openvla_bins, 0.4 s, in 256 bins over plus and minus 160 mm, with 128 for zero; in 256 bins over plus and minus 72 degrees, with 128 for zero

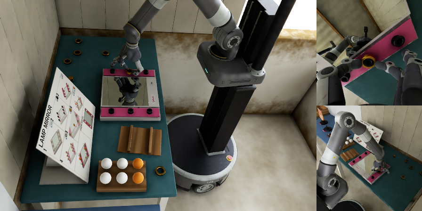R -166 -200 1576, -16 65 74, -81 -52 28, 33, tips 0 -31 158, 30 98 175, 0 25 160, -30 94 177. Base. Camera 1923, 11 -67 -73

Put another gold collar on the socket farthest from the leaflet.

129 129 128 128 128 128 80 128 124 128 128 144 118 128 134 128 128 143 119 128 128 128
